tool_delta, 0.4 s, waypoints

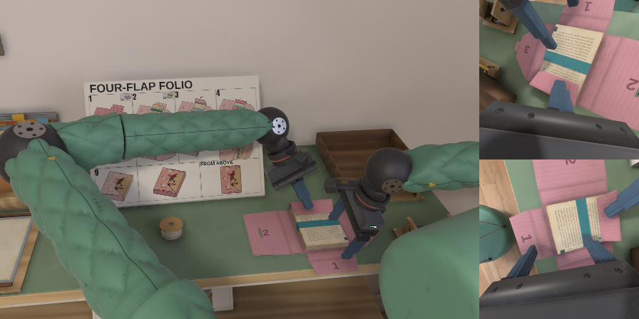R 240 696 784, -27 94 19, -15 -24 96, 90. L 180 696 891, 47 85 -25, -87 40 -29, 0. Camera 733, 1 54 84, 100 -3 0

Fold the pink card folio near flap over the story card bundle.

R524459502488477499500 L498503506499500500501
